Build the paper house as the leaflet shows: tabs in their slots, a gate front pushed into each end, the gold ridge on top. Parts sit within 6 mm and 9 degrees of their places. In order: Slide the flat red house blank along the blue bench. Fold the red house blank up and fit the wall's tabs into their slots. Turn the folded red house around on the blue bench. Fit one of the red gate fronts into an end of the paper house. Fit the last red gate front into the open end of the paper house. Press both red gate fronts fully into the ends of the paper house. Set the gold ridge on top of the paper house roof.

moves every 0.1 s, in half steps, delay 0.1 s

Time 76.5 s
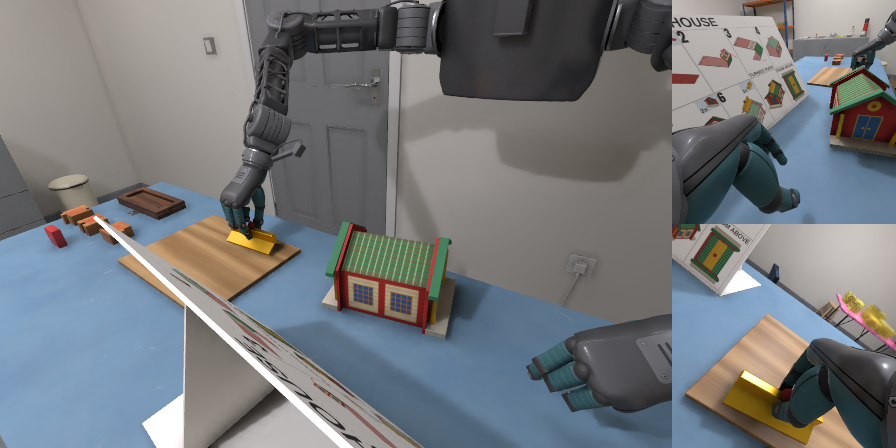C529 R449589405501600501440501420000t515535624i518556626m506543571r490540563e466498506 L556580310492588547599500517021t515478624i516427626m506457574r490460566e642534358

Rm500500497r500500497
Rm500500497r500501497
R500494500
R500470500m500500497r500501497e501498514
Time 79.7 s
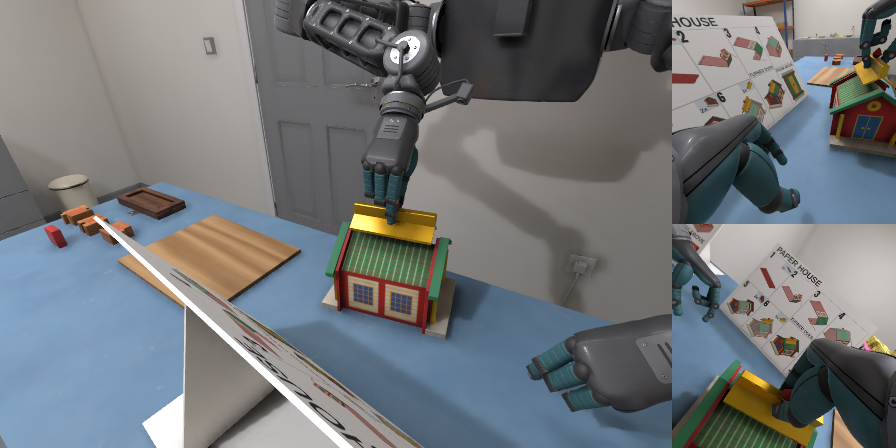C529 R517560363497600498456497410001t515534624i516556626m506545563r490543556e480487459 L557580310492588547599500517021t515478624i516427626m506457574r490460566e642534358

R500522498
R500518500e502504496
R500516500e502500498
R500512500
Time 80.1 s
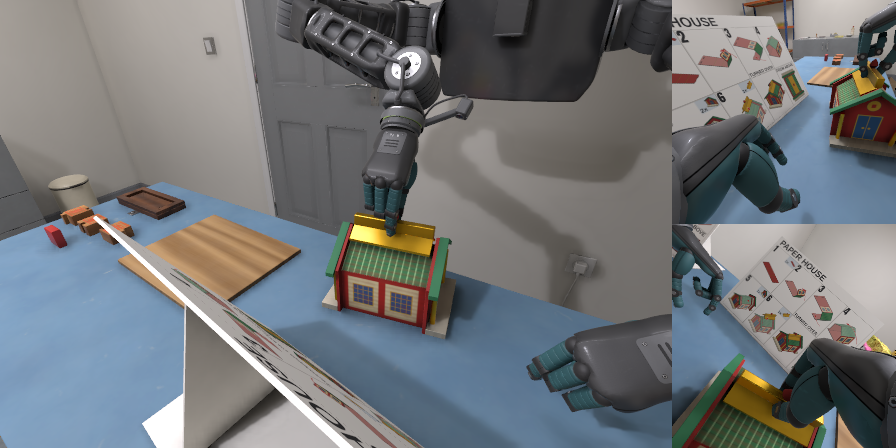C529 R517564363496600498456496410001t515534624i516556626m506545563r490543556e480488458 L557580310492588547599500517021t515478624i516427626m506457574r490460566e642534358

R500512500
hold
hold
hold
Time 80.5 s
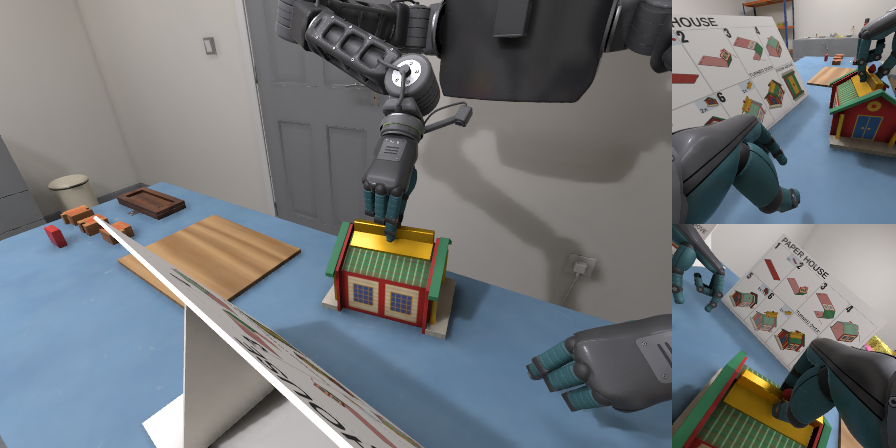C529 R517566363496600498456496410001t515534624i516556626m506545563r490543556e480489458 L556580310492588547599500517021t515478624i516427626m506457574r490460566e642534358

Rt502508497i502492497
Rt500499500i500499500
Rt500498500i500502500
Rt500496500i499504500
Rt500492500i499510499m500500502r500499502
Ri499510499m500499505r500498506
Rt500497500i499507500m500499504r500498508
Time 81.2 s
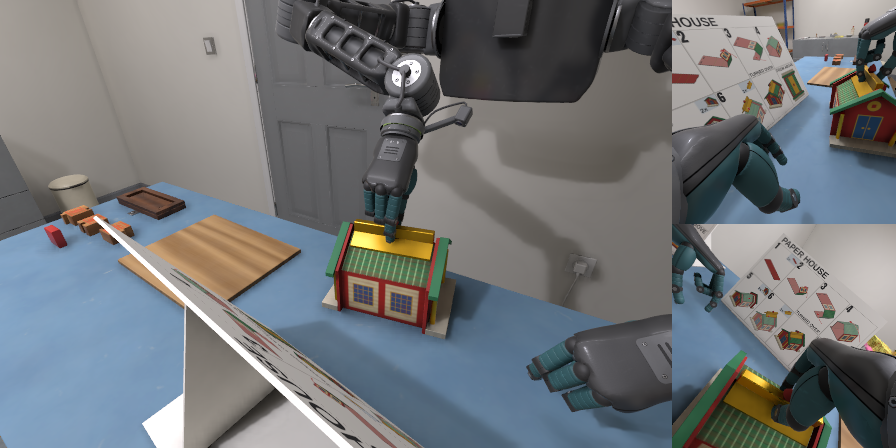C529 R517566363496600498456496410010t515528624i516563625m506545564r490542557e480489458 L556580310492588547599500517021t515478624i516427626m506457574r490460566e642534358

Ri499502500m500499507r500498506
R500482500i500499500r500499504
R500448500m500500505r500500503
R491422511
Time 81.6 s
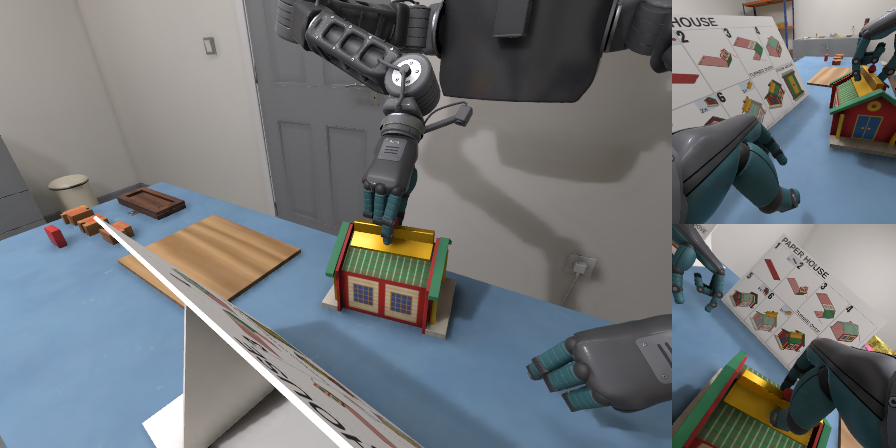C529 R517564363496600497456496410013t515527624i515567625m507543571r490540564e480487459 L557580311492588547599500517021t515478624i516427626m506457574r490460566e642534358

R481416532m500500502e482456546
R466426555e473458566
R456446574e465472587
R452468580e466490593
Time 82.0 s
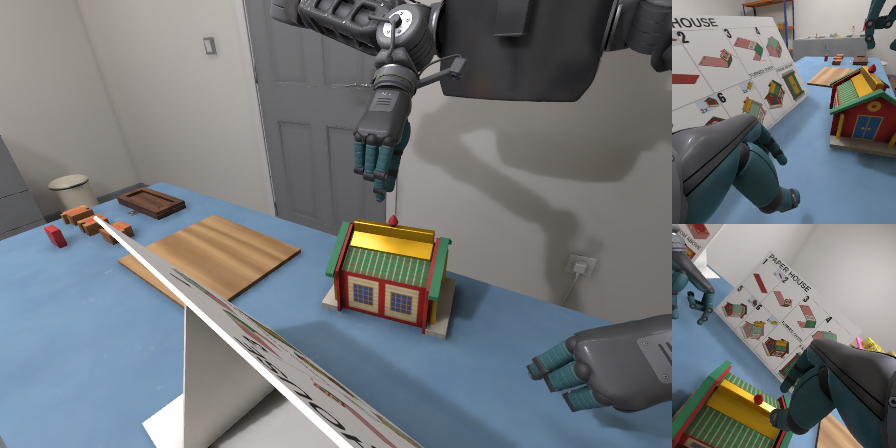C529 R512547371496600497456496410013t515527624i515567625m507543574r490540566e474479472 L556580310492588547599500517021t515478624i516427626m506457574r490460566e642534358

R458482574e473498585
R472492550
R488498523
hold
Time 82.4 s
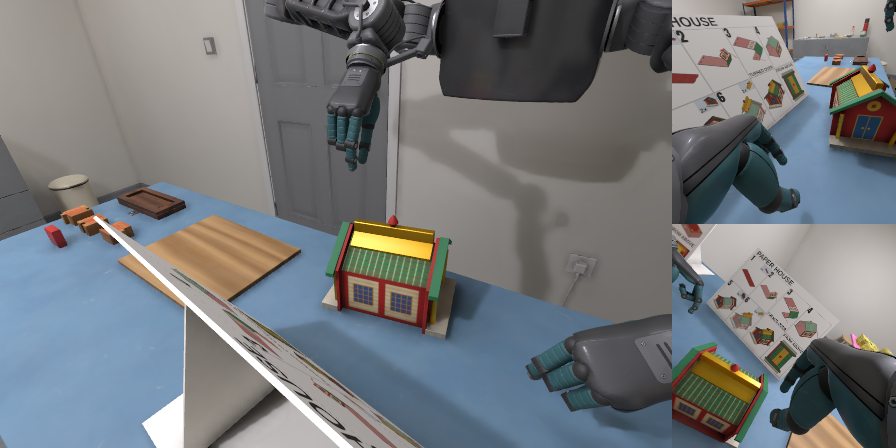C529 R505544384496600497456496410013t515527624i515566625m507543574r490540566e470480485 L556580311492588547599500517021t515478624i516427626m506457574r490460566e642534358

R500500498
hold
hold
hold
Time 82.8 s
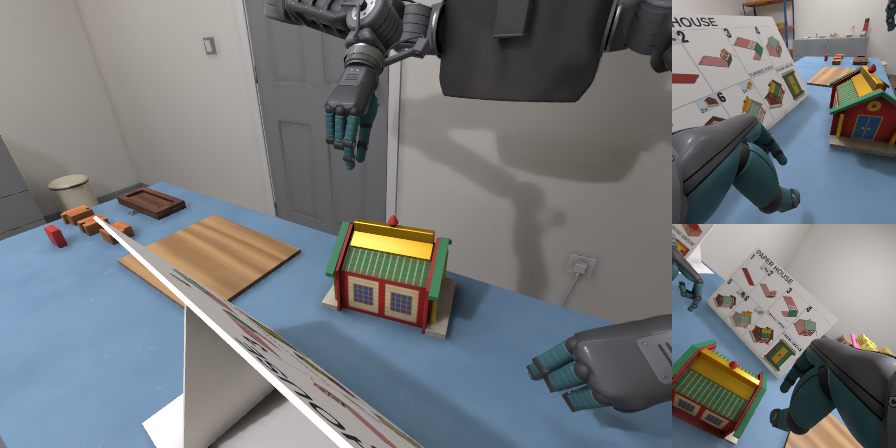C529 R505544384496600497456496410013t515527624i515566625m507543574r490540566e470479485 L556580310492588547599500517021t515478624i516427626m506457574r490460566e642534358

hold
hold
hold
hold
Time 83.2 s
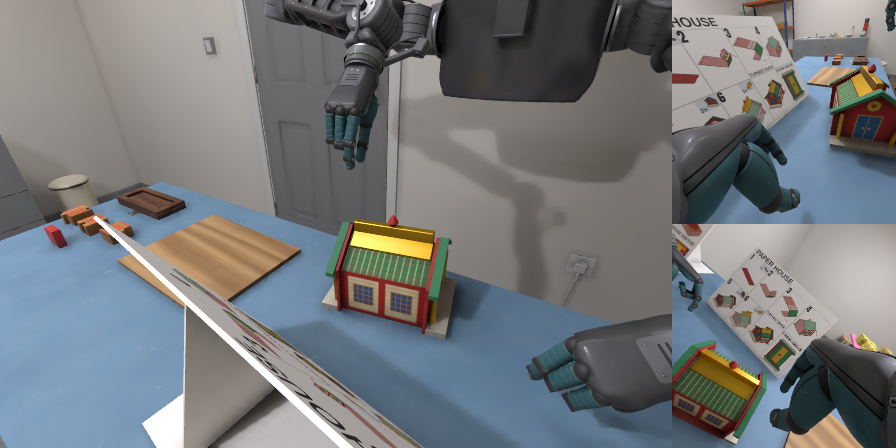C529 R505544384496600498456496410013t515527624i515566625m507543574r490540566e470479485 L556580310492588547599500517021t515478624i516427626m506457574r490460566e642534358

hold
hold
hold
hold
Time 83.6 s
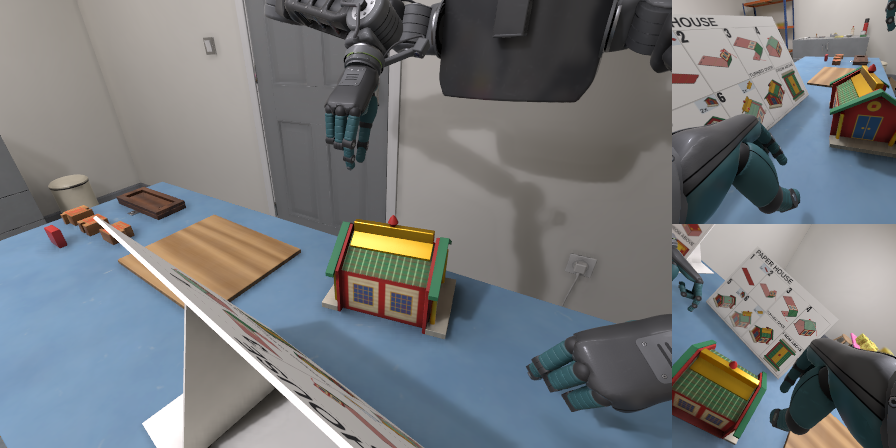C529 R505544384496600498456496410013t515527624i515566625m507543574r490540566e470479485 L556580310492588547599500517021t515478624i516427626m506457574r490460566e642534358

done
